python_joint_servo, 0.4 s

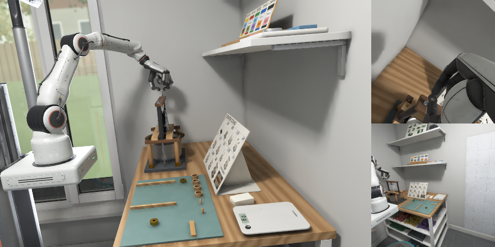R joints -59 28 69 -58 79 48, 512 544 394, 0 0 -100, 100 -4 0, 5, tips 23 48 155, 25 85 157, 9 64 91, -14 60 82, -31 59 74. Torso joints 586. Base. Camera 589 -1141 554, 3 98 -21, 100 -5 -8
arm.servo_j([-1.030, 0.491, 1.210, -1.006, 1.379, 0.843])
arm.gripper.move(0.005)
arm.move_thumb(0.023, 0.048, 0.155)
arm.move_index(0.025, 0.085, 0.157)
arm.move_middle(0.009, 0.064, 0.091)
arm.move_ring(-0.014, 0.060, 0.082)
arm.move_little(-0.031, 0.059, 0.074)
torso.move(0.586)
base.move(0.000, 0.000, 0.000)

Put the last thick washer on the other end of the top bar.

arm.servo_j([-1.030, 0.492, 1.235, -1.003, 1.353, 0.869])
arm.gripper.move(0.000)
arm.move_thumb(0.024, 0.053, 0.153)
arm.move_index(0.026, 0.079, 0.155)
arm.move_middle(0.009, 0.064, 0.089)
arm.move_ring(-0.014, 0.061, 0.079)
arm.move_little(-0.031, 0.060, 0.073)
